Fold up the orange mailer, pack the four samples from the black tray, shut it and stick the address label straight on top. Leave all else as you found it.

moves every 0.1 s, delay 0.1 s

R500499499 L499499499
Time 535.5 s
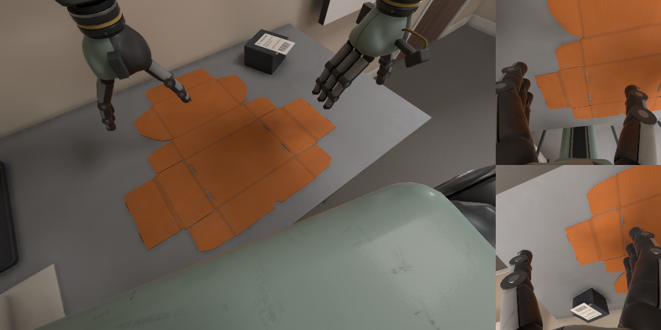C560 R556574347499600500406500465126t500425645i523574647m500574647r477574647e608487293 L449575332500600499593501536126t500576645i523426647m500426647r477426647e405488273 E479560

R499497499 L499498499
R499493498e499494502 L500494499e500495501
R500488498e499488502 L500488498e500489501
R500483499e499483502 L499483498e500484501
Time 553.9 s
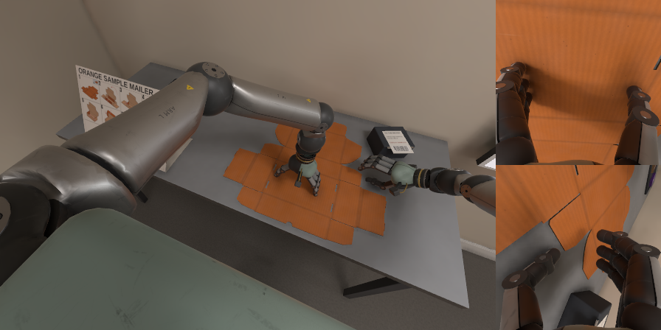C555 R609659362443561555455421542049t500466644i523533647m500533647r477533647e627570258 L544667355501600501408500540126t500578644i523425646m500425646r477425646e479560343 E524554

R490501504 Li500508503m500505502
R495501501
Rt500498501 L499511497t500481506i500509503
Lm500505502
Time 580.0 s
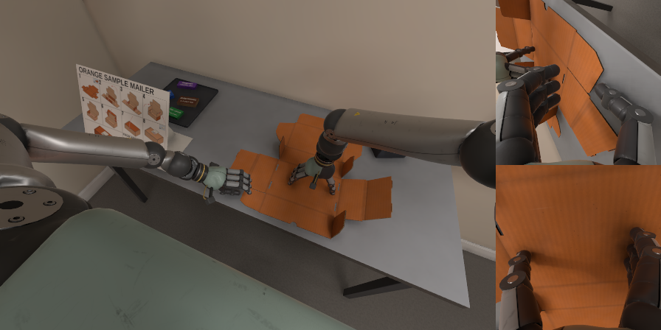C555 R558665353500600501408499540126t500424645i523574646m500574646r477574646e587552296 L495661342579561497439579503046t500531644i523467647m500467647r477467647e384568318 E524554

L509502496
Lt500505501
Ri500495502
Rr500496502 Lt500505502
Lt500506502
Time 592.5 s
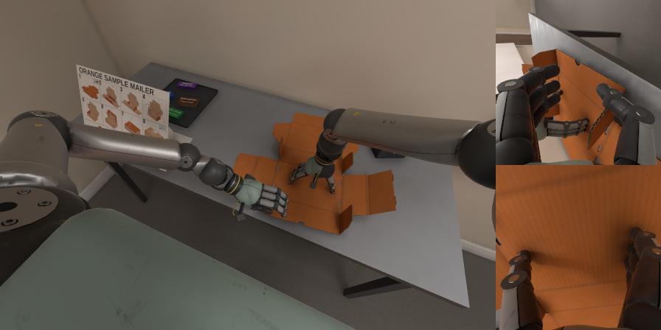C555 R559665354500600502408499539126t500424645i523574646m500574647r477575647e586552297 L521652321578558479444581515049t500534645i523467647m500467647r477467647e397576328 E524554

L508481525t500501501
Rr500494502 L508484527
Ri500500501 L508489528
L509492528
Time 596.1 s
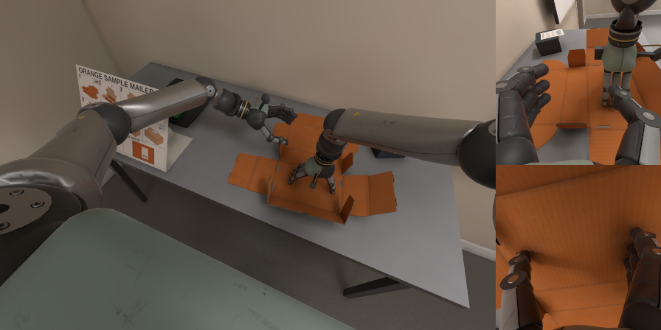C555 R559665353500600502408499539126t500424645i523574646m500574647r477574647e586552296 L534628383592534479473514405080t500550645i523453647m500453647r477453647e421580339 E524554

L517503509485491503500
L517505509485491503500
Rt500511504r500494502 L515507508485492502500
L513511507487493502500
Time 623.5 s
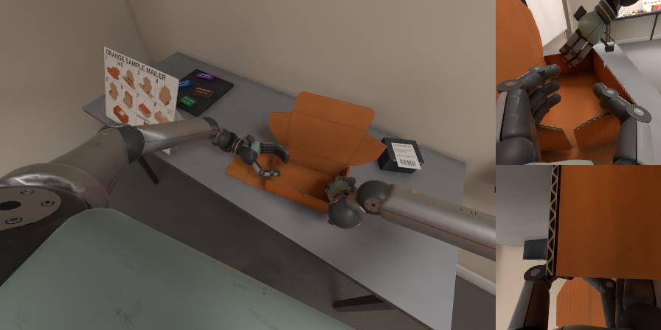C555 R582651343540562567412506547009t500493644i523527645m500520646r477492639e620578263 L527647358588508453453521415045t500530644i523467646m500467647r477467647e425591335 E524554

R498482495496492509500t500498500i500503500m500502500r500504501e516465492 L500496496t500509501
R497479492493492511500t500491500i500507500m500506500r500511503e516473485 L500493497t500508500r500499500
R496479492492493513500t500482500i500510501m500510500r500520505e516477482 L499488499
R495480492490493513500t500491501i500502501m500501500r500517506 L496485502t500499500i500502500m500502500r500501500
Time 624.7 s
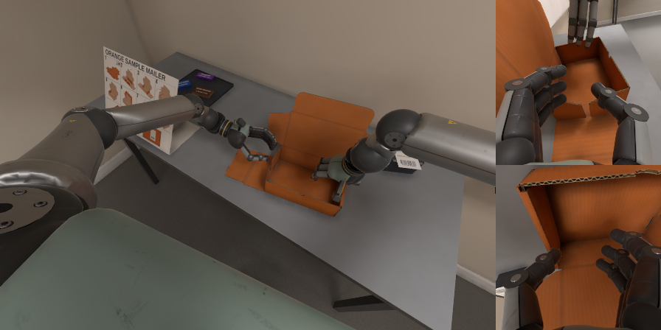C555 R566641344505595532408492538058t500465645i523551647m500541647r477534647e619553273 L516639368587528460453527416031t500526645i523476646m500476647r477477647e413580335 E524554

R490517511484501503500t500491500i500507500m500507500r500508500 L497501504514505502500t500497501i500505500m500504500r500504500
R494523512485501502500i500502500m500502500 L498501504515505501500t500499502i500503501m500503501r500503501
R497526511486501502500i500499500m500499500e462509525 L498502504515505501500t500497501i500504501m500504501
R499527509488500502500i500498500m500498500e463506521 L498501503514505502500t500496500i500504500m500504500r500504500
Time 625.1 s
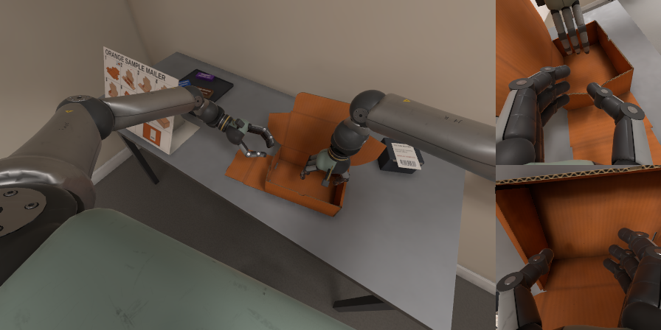C555 R562649349502600509409498541076t500456645i523560647m500550647r477543647e604555285 L514640370584538461447543427021t500520645i523481646m500481647r477482646e414575337 E524554

R500528505493500501500i500497500m500497500e471508515 L498501503514505502500i500501500m500501500r500501500
R501528501i500497500m500497500e483512507 L498502503515505501500t500486494i500508497m500508497r500508497
R502524499i500497500m500497500e491513502 L499503503515505501500t500499500i500501500m500502500r500501500
R501520499i500497500m500497500 L499502504514505502500t500497500i500502500m500502500r500501500
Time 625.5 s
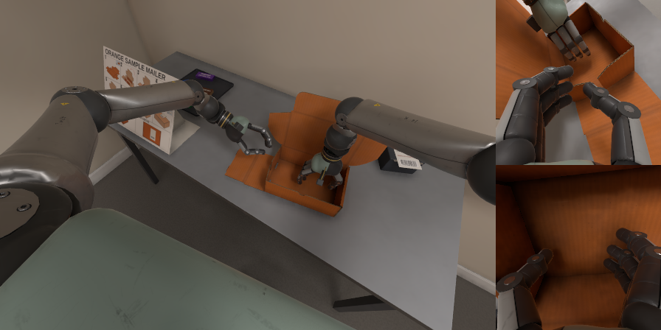C555 R562661351500600499409500541074t500455645i523557647m500547647r477544647e593559291 L513641372580548464441556442008t500513643i523486645m500487646r477487645e414571339 E524554

R500517498i500497500 L498502504514505502500t500491497i500505499m500505499r500505499
R501515497i500497500 L498503504515505501500t500502501i500499500m500500501r500499500
R502517497t500498500i500499500 L498504504515505502500t500504502i500499501m500498501r500499501
R504518497t500500501i500496500 L499505505514505502500m500497501e500492502
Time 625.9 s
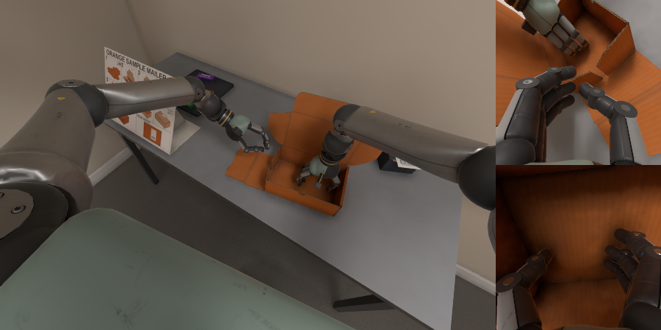C555 R562664353500600501409499541072t500454644i523554646m500544646r477542646e592562293 L512642375577556470436566460004t500510643i523487645m500488646r477488645e414568341 E524554

R515518497i500494501 L499505506514504502500e498492502
R527518497 L499505506514504501500
R537518498t500498501 L499505504514505501500
R541518497 L500505504514505502500
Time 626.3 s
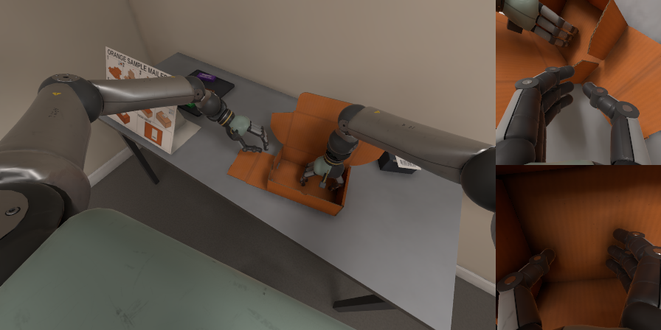C555 R568664354499600501409499541072t500459644i523553646m500548646r477547646e594562293 L512645378574563477433571479011t500515645i523486647m500486647r477486647e414565341 E524554

R540518495 L497508506513505502500
R541518493i500494500 L492514508511504501500
R541518493 L489518509510504501500
R539518493 L488519508509504501500
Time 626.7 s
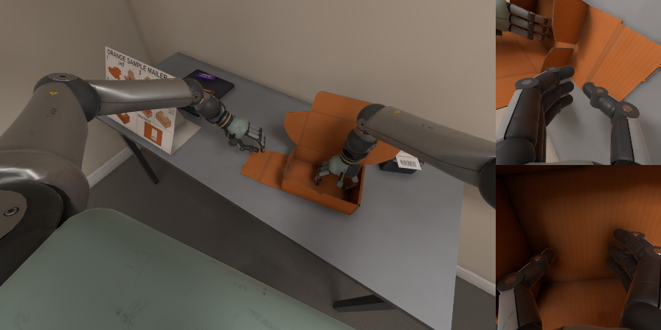C555 R581664354500600501408499540071t500459644i523553646m500548646r477547646e599561290 L509650381571568484431572498011t500515645i523486647m500486647r477486647e412564341 E524554

R525517493i500494501 L489519507508504501500
R513516493i500494501 L490518506507503501500
R506516493m500499501 L494511504505502501500
L497505502503501500500
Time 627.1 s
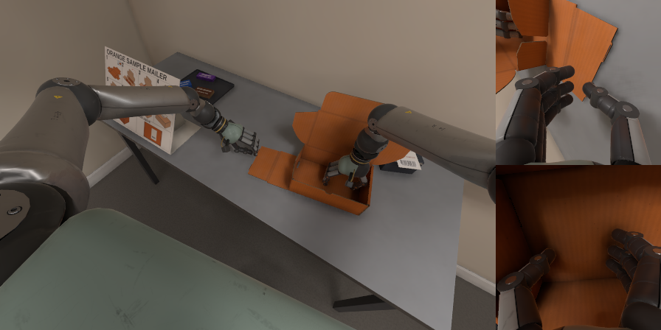C555 R586664354500600501409500540071t500459644i523551646m500548646r477547646e601561288 L503658384570570488430571510011t500515645i523486647m500486647r477486647e412566340 E524554

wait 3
Rt500499501i500497501m500497501
Rt500507500i500493501m500493501r500493501 L502500499
R506516493t500509499i500492500m500492500r500492500
Rt500505499i500493500m500493500r500493500 L502500499
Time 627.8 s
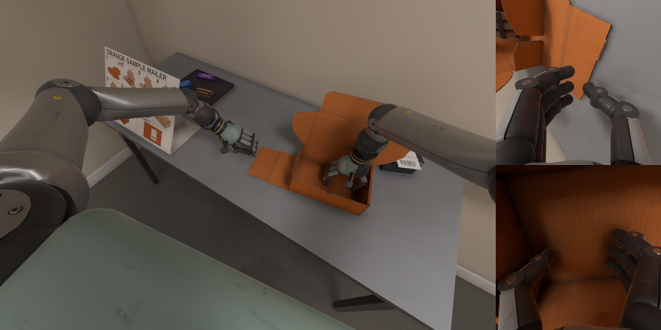C555 R586664354500600501408500540071t500460644i523551646m500548646r477547646e601561288 L503658384570570489431571511011t500515645i523486647m500486647r477486647e411566339 E524554

Rt500503500i500495500m500495500r500495500
Rt500500501i500496501m500495501
Rt500498501m500496501
Rt500497501i500497501m500497501r500497501 L502502499
Rt500496501i500498501 L503513500500501501500
Rt500495501r500498501 L505523500
L511517497
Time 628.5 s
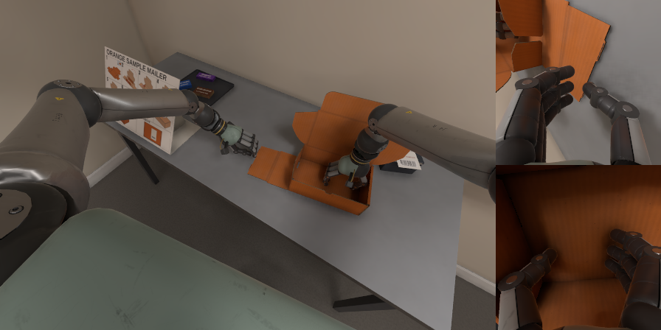C555 R586664354500600501409499540068t500461644i523549646m500547646r477545646e601561288 L503661384570571488430571512011t500515645i523486647m500486647r477486647e412568340 E524554

L515506494500500500500
L513500494
L508500496t500502500
Rm500498500
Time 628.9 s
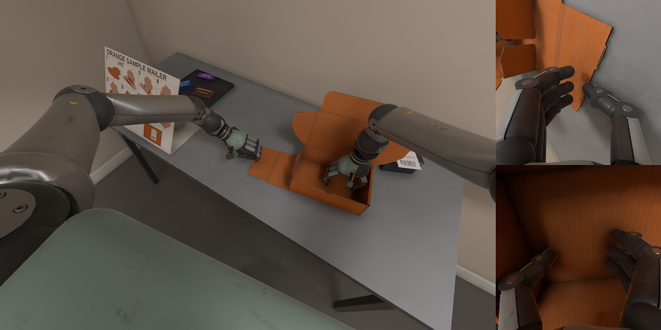C555 R586664354500600501409499540068t500461644i523549646m500547646r477545646e601561288 L507665382570571488430571512011t500515645i523486647m500486647r477486647e416570340 E524554

hold
Lt500500501
Rt500495501
L505500497
L506494496
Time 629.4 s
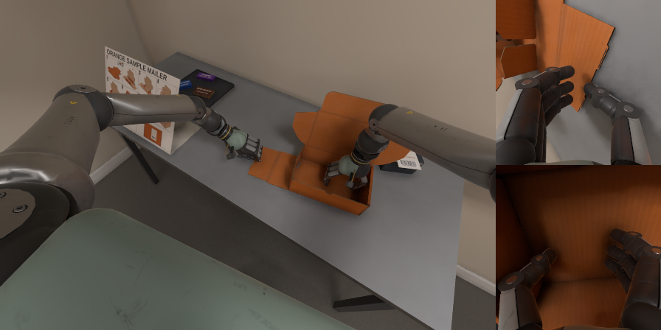C555 R586664354500600501409499540068t500461644i523549646m500547646r477545646e602561288 L507665382569571488430570512012t500516645i523486647m500486647r477486647e416570340 E524554

L507486495e497492501
L511478494e496488501
L514473493t500496499
L519473491t500494498
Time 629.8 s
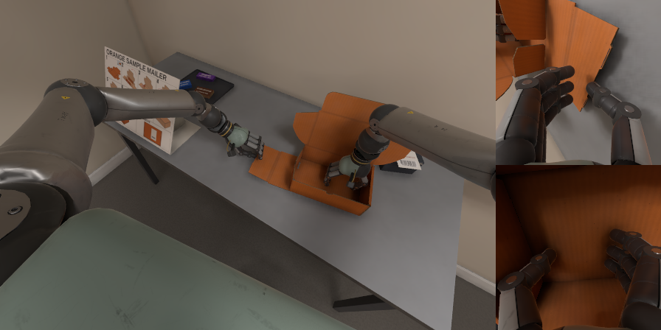C555 R587664353500600501408499540068t500460644i523549646m500546646r477545646e602561288 L509658381569571489430570512016t500520646i523486647m500486647r477486647e414567341 E524554

L523478489t500493498
L527483487t500493498
L529487487t500494499
L521494490
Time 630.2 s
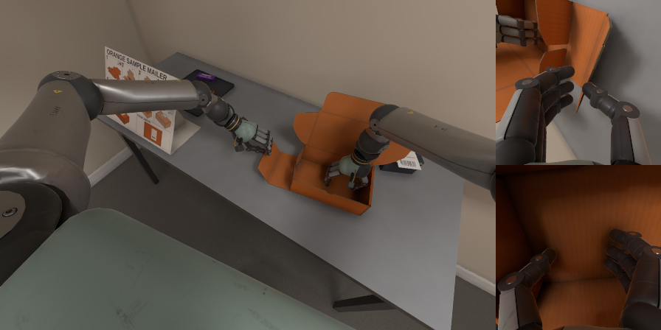C555 R587664354500600501408499540068t500460644i523549646m500546646r477545646e602561288 L517649378569571489430570512009t500513644i523486647m500486647r477486647e414564341 E524554

L508499496499501499500t500502501i500502500m500502500r500502500
L493501503499506498500t500502501i500501500m500501500r500501500
L483500508499512496500t500498499i500503499m500503499r500503499
L480499510498514495500t500496499i500503499m500503499
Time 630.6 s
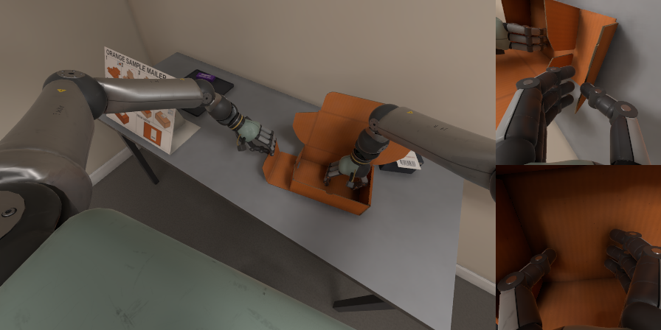C555 R586664354500600501408499540068t500460644i523549646m500546646r477545646e601561288 L517648377570570483432572516007t500512644i523487647m500487647r477487647e415564342 E524554

L480501510498514495500t500495499i500503499m500503499r500503499
L479507511499511496500
L476515512499507497500t500496498i500503499m500503499r500503499
L476525511499503497500t500503502i500499501m500500501r500499501
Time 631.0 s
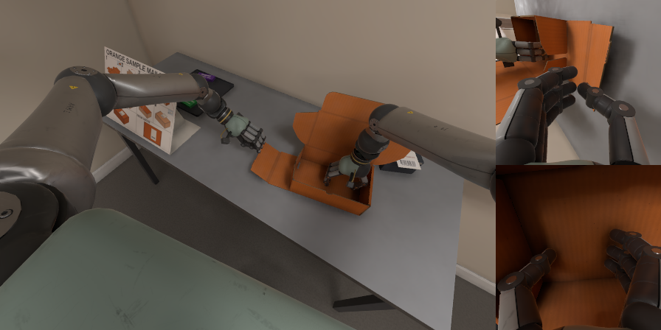C555 R586664354500600501408499540068t500460644i523549646m500546646r477545646e601561288 L507649382570564469442577526000t500507643i523490646m500490646r477490646e420563344 E524554

L480531509499501498500t500501500i500500501m500500501r500500501
L489533505t500493498i500504499m500504499r500504499
L500530501500500500500t500502501i500500501m500501500r500499500
L511518495t500504502i500500501r500500501
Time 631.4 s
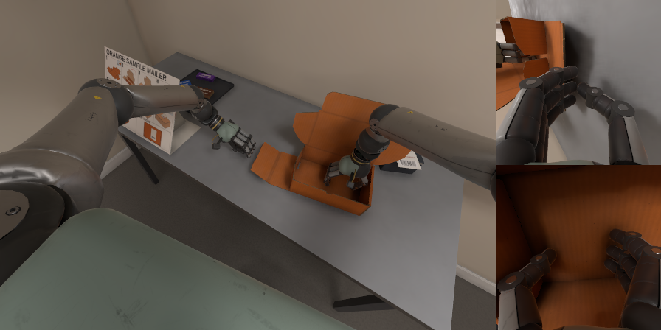C555 R587664353500600501408499540068t500460644i523549646m500546646r477545646e602561288 L500662385571561466444579526000t500506643i523492646m500491646r477492646e426569344 E524554

L520504491i500499501
L523491490
L522487489
L525496489r500499500
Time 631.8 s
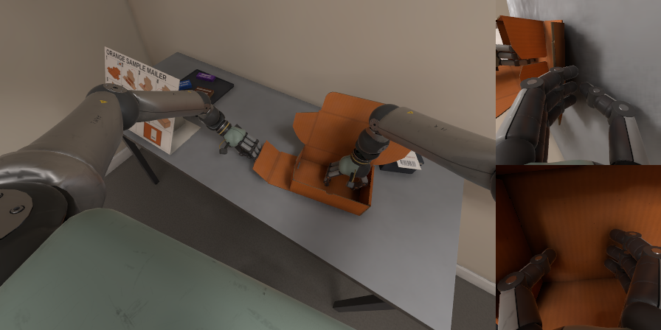C555 R586664353500600501408499540068t500460644i523549646m500546646r477545646e601561288 L507663381572561467444579526002t500510645i523491647m500491646r477492647e428572344 E524554

L529509486m500499500
L528510487e512506501
L522501491t500502500i500498499m500498500r500497500
L515491494t500504500i500496499m500496500r500494500
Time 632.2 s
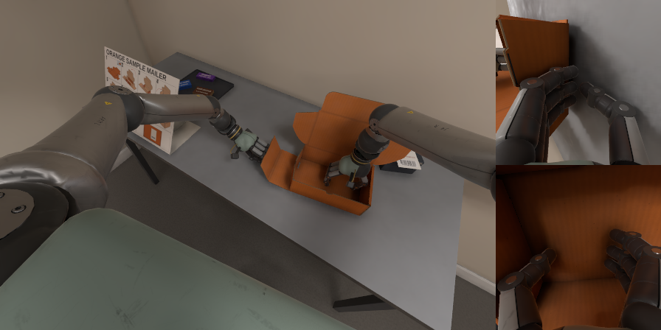C555 R586664353500600501408499540068t500460644i523548646m500546646r477544646e601561288 L518664376572561467444579526002t500511645i523491647m500491646r477492646e430573344 E524554

L511486495t500502500i500498500m500497501r500495501
L510483495t500504501i500496501m500493501r500491501
L511482495t500507501i500493501m500490501r500488501
L513483494t500510500i500491500m500486500r500483500
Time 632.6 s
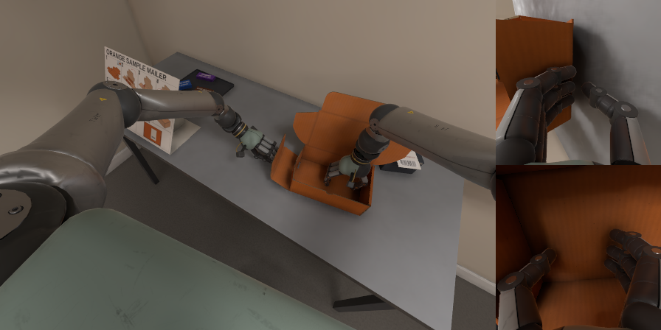C555 R587664353500600501408499540068t500460644i523548646m500546646r477544646e602561288 L522658374572561467444579526010t500514645i523487647m500486647r477487646e429571345 E524554

L515484493499500499500t500512500i500489500m500483500r500481500
L517486492499500497500t500510500i500491500m500484499r500482500
L518489493499500497500m500488499r500486500
L519493492498500497500m500495500
